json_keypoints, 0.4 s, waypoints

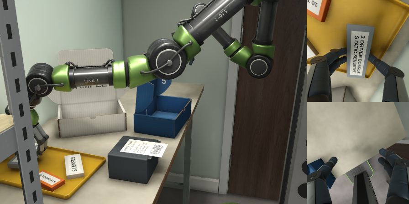R 422 -213 965, 17 -12 -98, -41 -91 4, 100, tips 0 -59 145, 12 58 147, -12 57 147. L 711 503 831, 0 0 -100, 98 20 0, 47, tips 0 32 145, 12 -32 146, -12 -32 146. Base. Camera 94 1165 1279, 30 -89 -33, -95 -32 0
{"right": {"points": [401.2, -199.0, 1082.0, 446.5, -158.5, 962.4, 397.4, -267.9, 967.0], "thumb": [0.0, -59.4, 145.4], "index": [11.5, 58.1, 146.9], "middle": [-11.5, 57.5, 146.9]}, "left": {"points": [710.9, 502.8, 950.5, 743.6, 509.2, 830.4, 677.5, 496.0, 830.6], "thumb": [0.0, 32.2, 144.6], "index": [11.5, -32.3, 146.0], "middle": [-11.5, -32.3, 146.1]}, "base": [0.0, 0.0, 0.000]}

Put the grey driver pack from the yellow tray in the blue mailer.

{"right": {"points": [400.5, -199.3, 1082.1, 446.0, -158.7, 962.6, 396.9, -268.0, 967.0], "thumb": [0.0, -59.4, 146.1], "index": [11.5, 58.0, 146.9], "middle": [-11.5, 57.4, 146.9]}, "left": {"points": [709.8, 502.2, 1019.9, 736.4, 507.1, 900.1, 684.6, 497.3, 899.8], "thumb": [0.0, 24.7, 143.4], "index": [11.5, -25.3, 145.0], "middle": [-11.5, -25.4, 145.0]}, "base": [-0.1, 0.0, 0.000]}
